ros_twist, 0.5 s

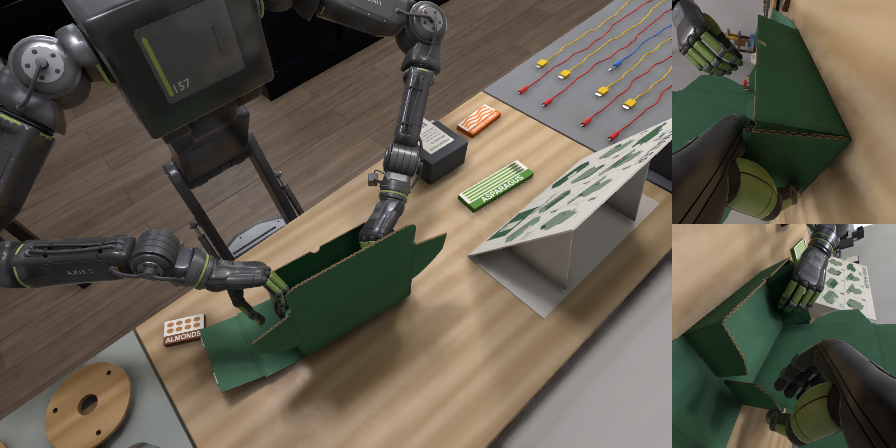R 454 -141 117, 58 -4 -81, 8 100 1, 20, tips 15 29 125, 21 65 126, 4 64 125, -13 65 122, -27 67 109. L 484 118 35, 66 -16 -73, 4 98 -18, 17, tips 15 -31 124, 21 -62 125, 4 -64 125, -13 -64 121, -27 -64 110. Base. Camera 819 -171 807, -52 28 -81, 60 80 -10

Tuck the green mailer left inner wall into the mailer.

right_twist: {linear: {x: 0.000, y: 0.041, z: -0.021}, angular: {x: -0.14, y: -0.18, z: -0.06}}
right_gripper: {position: 0.021}
right_thumb: {thumb_x: 0.000, thumb_y: 0.000, thumb_z: 0.000}
right_index: {index_x: 0.000, index_y: 0.000, index_z: 0.000}
right_middle: {middle_x: 0.000, middle_y: 0.000, middle_z: 0.000}
right_ring: {ring_x: 0.000, ring_y: 0.000, ring_z: 0.000}
right_little: {little_x: 0.000, little_y: 0.000, little_z: 0.000}
left_twist: {linear: {x: 0.018, y: 0.006, z: 0.005}, angular: {x: -0.17, y: 0.01, z: -0.05}}
left_gripper: {position: 0.002}
left_thumb: {thumb_x: 0.002, thumb_y: -0.007, thumb_z: -0.003}
left_index: {index_x: 0.000, index_y: 0.000, index_z: 0.000}
left_middle: {middle_x: 0.000, middle_y: 0.000, middle_z: 0.000}
left_ring: {ring_x: 0.000, ring_y: 0.003, ring_z: -0.001}
left_little: {little_x: 0.000, little_y: 0.000, little_z: 0.000}
cmd_vel: {linear: {x: 0.000, y: 0.000}, angular: {z: 0.000}}
